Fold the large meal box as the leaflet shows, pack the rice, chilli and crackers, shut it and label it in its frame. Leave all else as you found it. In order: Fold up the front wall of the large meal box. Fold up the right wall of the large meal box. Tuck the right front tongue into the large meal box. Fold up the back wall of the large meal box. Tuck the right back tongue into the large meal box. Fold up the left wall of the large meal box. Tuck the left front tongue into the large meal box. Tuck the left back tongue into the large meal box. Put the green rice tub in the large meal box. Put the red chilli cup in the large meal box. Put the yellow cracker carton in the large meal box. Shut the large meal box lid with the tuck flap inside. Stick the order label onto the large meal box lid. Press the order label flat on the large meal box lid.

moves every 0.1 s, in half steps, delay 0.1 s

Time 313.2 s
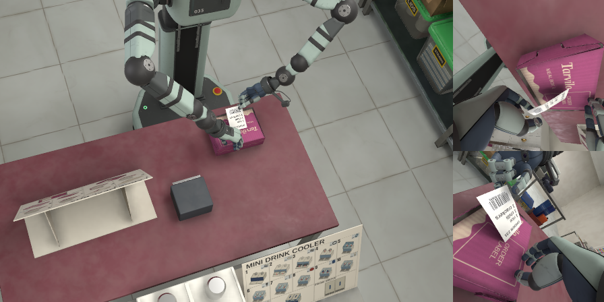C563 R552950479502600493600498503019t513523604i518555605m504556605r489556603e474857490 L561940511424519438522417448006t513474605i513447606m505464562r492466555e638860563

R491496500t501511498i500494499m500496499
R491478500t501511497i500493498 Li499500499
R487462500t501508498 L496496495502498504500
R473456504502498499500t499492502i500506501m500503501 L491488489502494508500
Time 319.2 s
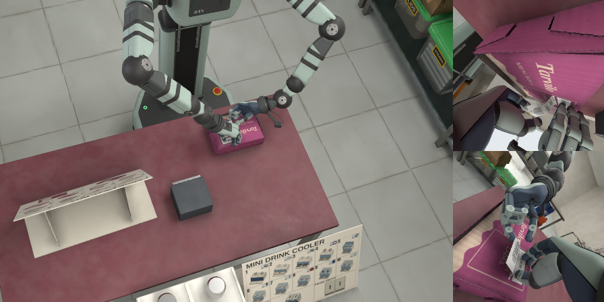C563 R550950484504600492600496504019t511524604i518555605m503556605r489556603e472855490 L554945497429508430555444438006t513474605i513447606m505464562r492466555e631874556

R499510503500498500500t502499500 L499496498
R498514501t502499501 L500494496
R496514502 L499490498
Rt503500501 L500488500
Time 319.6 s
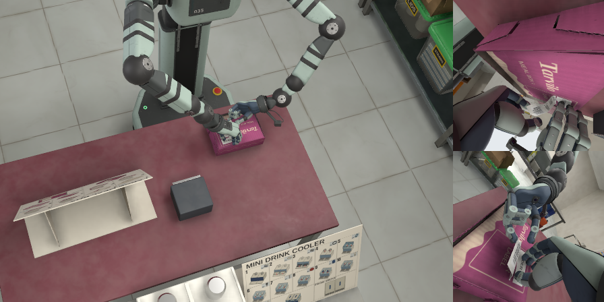C563 R551950484504600491600496506020t511522604i518555605m503556605r489556603e473855490 L554944496430509429556444438007t513474605i513447606m505464562r492466555e631874556

L499488503
L496486506
L496484506
L495484509i500500499
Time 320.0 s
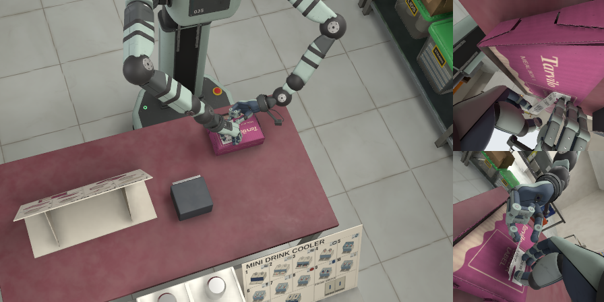C563 R551950484504600491600496506020t512522605i518555605m504555605r489556603e473855490 L554942496430509429556444438007t513474605i513446606m505464562r492466555e632873557

Rt503500500 L495486509
hold
Li499501499
Rt503501501
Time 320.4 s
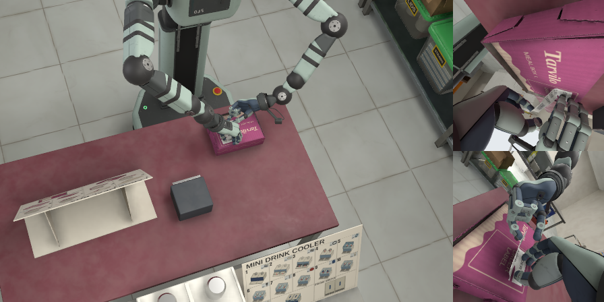C563 R551950484504600491600496506020t512522604i518555605m504555605r489556603e473855489 L553940497430509429556444438007t513474605i513446605m505464562r492466555e633872557

Li500501500
Li500500501
L499502498
L501502497
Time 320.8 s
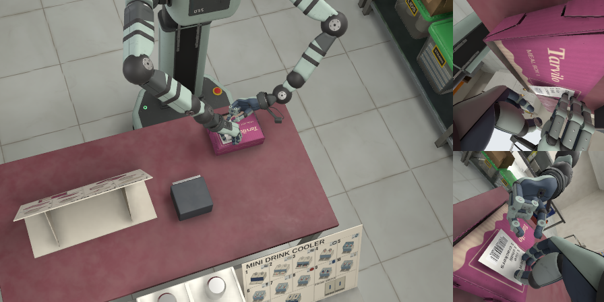C563 R551950484504600491600496506019t513523605i518556605m504556605r489556603e473855490 L553940497430509429555444438006t513474605i513447605m505464562r492466555e633872558

hold
hold
R497512503t502499500 L502498504
R498496505502500499500e491504500 L516490521
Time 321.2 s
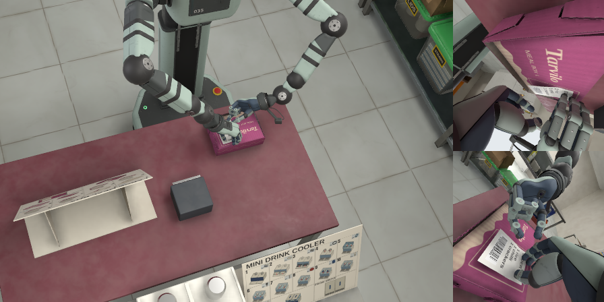C563 R551950484504600491600497506019t513524605i518556605m504556605r489556603e473855490 L553940497430509429556444438007t513474605i513447606m505464562r492466555e632872557

R496480511504500498500 L535482539t500502500i500499500
R495474522 L547470549t500505500i500495500
R489482534t499500499 L549460550t500508500i500492500
R488502532t498500499 L555450547t500511500i500489500
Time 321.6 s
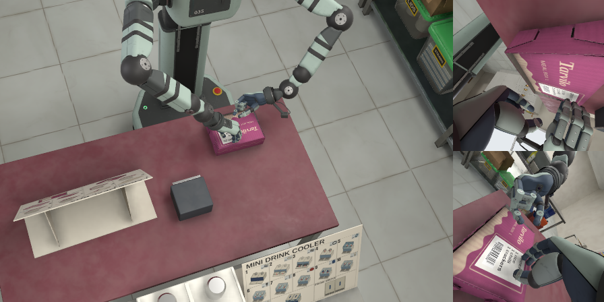C563 R550947486504600493600496506020t515523605i518556605m504556605r489556603e471854490 L560937503430509429556444438009t513476605i513445606m505464562r492466555e638868565

R490518522t498500500 L560442545t500511500i500490500
R494524511 L564440543500500500500
R499522503 L559444541
R501512502 L534464526
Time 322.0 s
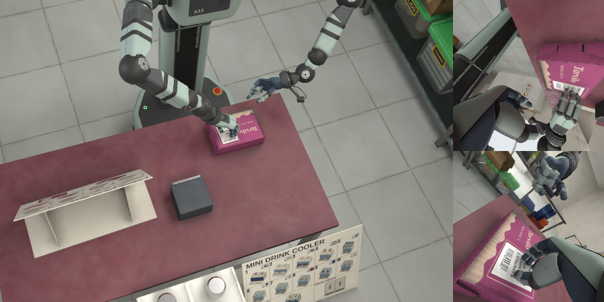C563 R548950491504600493600496506020t513523605i518556605m504556605r489556603e470855490 L574925513430509429556444438026t513487605i513434606m505464562r492466555e645858581

R496504502 L509486511
R495490503
R493476508t501502499 L498500496
R490476522t501501500
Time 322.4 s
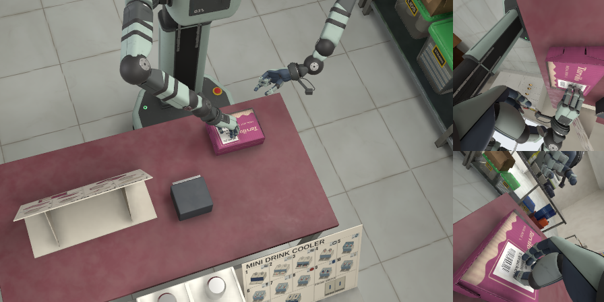C563 R548949491504600493600496506020t512523605i518556605m504556605r489556603e470854490 L578920517430509429556444438028t513489605i513433606m505464562r492466555e646856588

R487488534
R486506531e491514500
R491516519
R496522511
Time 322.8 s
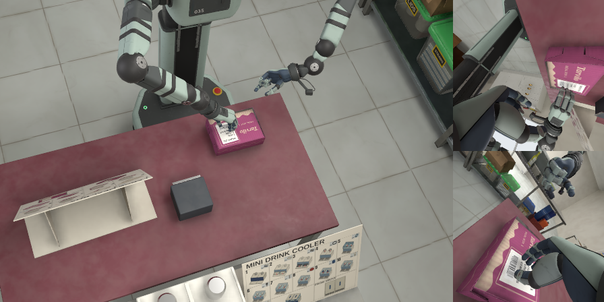C563 R547948496504600492600496506019t513524605i518556605m504556605r489556603e468854490 L578920517430509429556444438028t513489605i513433606m505464562r492466555e646856588

R499522503
R498514501
R496502502
R493486499
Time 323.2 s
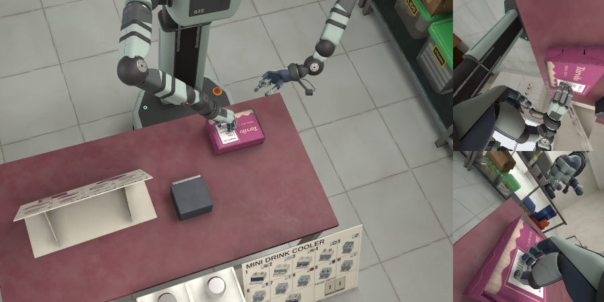C563 R546951498505600493600496506020t513523605i518556605m504556605r489556603e468857490 L578920516430509429556444438028t513489605i513433606m505464562r492466555e646856588

R487466495t500498500i500502500m500502500r500502499
R472450482t500494500i500505500m500505500r500506499
R454446471t500491500i500508500m500508500r500509500
R441444463t500489500i500510500m500510500r500511500
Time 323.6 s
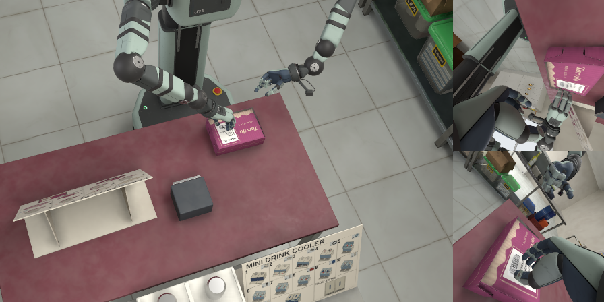C563 R544945496504600493600496506023t513522605i518557605m504557605r489557602e464851490 L579921516430509429556445438028t513489605i513433606m505464562r492466555e646856588

R436444461503500501500i500508500m500508500e431460518
R435444459e431464523
R436444457e437466527
R437444459
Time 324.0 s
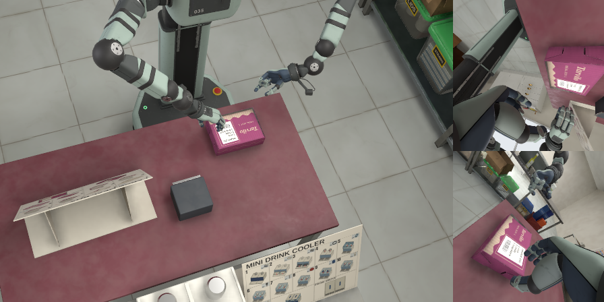C563 R531933487504600494600496506043t513512605i518567605m503567605r489568602e450842494 L578920516430509429556444438028t513489605i513433606m505464562r492466555e646856588

R441448463
R463468477
hold
R500498500
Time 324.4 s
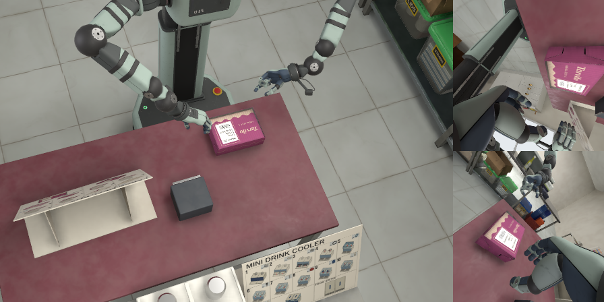C563 R519923480505600494600496506044t513511605i518568605m503568605r489568602e439836500 L578920517430509429556444438028t513489605i513433606m505464562r492466555e646856588

hold
hold
hold
L497498503
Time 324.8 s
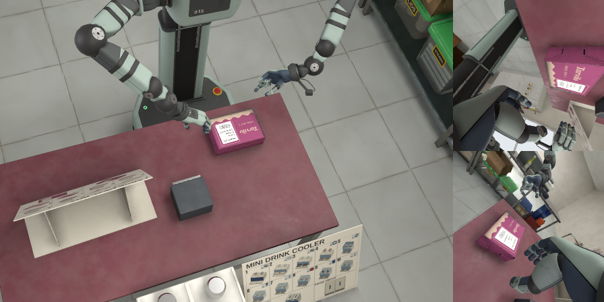C563 R520923480504600494600496506044t513511605i518568605m503568605r489568602e439836500 L578920516430509429556444438028t513489605i513433606m505464562r492466555e646856588

L497496503
hold
L499498503
hold
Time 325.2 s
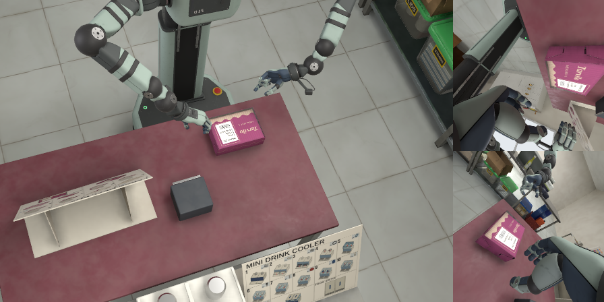C563 R520923480504600494600496506044t513511605i518568605m503568605r489568602e439836500 L578920517430509429556444438028t513489605i513433606m505464562r492466555e646856588

hold
hold
hold
hold
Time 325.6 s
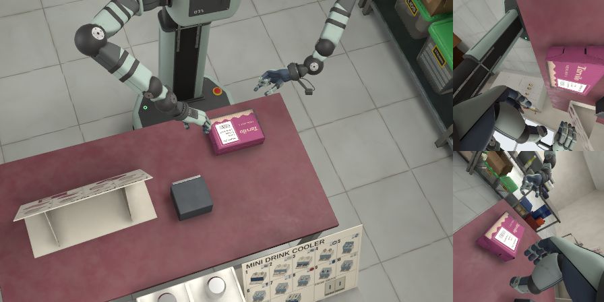C563 R520923480504600494600496506044t513511605i518568605m503568605r489568602e439836500 L578920517430509429556444438028t513489605i513433606m505464562r492466555e646856588

hold
hold
hold
hold
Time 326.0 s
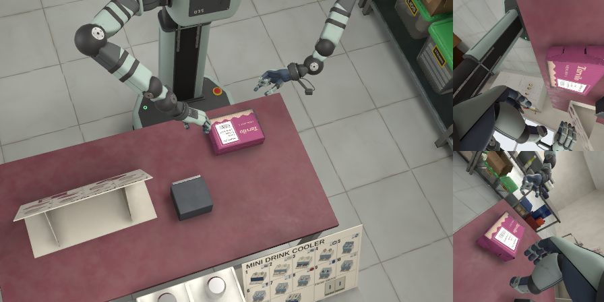C563 R520923480504600494600496506044t513511605i518568605m503568605r489568602e439836500 L578920517430509429556444438028t513489605i513433606m505464562r492466555e646856588

done
